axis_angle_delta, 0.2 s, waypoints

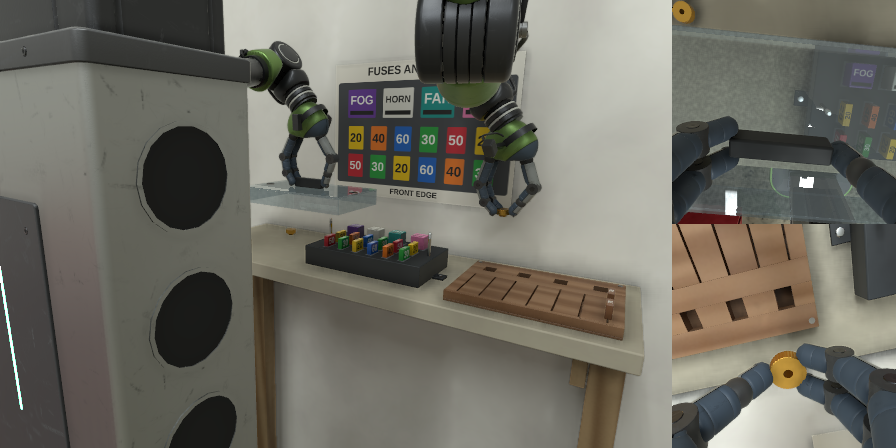R 532 -183 980, 7 0 -100, 16 99 1, 14, tips 0 -15 144, 12 17 146, -12 15 146. L 447 192 1012, 7 1 -100, -2 -100 -1, 60, tips 0 38 145, 12 -39 146, -12 -39 146. Base. Camera -296 -344 1118, 83 52 -22, 54 -84 1

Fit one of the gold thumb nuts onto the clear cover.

right position: 0.1 0.1 0.1; rotation: -0.50 -0.10 0.86 0.1; gripper: 0.1; thumb: 0.0 1.1 -0.4; index: 0.0 -0.9 -0.3; middle: 0.0 -1.2 -0.5
left position: 0.3 -6.4 -0.1; rotation: -0.93 -0.37 -0.04 0.5; gripper: 4.6; thumb: 0.0 -1.5 -0.3; index: 0.0 1.4 -0.2; middle: 0.0 1.3 -0.2
base: 0.0 0.0 0.0
